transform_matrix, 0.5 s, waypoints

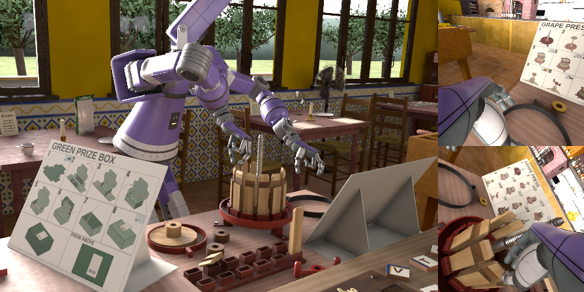R 383 -53 224, 8 -32 -94, 97 23 1, 13, tips 15 33 124, 22 61 126, 5 60 125, -10 35 63. L 502 299 133, 29 -50 -82, -87 -50 0, 68, tips 15 -5 125, 24 -88 125, 6 -88 125, -10 -41 65. Base. Camera 1192 -1328 616, -56 80 -22, 82 58 3
right matrix: -0.213 0.974 0.084 0.383 0.919 0.228 -0.321 -0.053 -0.331 0.009 -0.943 0.224; gripper: 0.013; thumb: 0.015 0.033 0.124; index: 0.022 0.061 0.126; middle: 0.005 0.060 0.125; ring: -0.010 0.035 0.063
left matrix: 0.409 -0.866 0.287 0.502 -0.707 -0.500 -0.501 0.299 0.577 0.002 -0.817 0.133; gripper: 0.068; thumb: 0.015 -0.005 0.125; index: 0.024 -0.088 0.125; middle: 0.006 -0.088 0.125; ring: -0.010 -0.041 0.065
base: 0.000 0.000 0.000

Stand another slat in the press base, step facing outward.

right matrix: 0.012 1.000 0.016 0.506 0.968 -0.007 -0.252 -0.209 -0.251 0.018 -0.968 0.249; gripper: 0.030; thumb: 0.015 0.023 0.124; index: 0.024 0.069 0.126; middle: 0.006 0.069 0.125; ring: -0.010 0.040 0.066
left matrix: 0.409 -0.866 0.287 0.502 -0.707 -0.499 -0.500 0.298 0.576 0.002 -0.817 0.133; middle: 0.006 -0.089 0.125
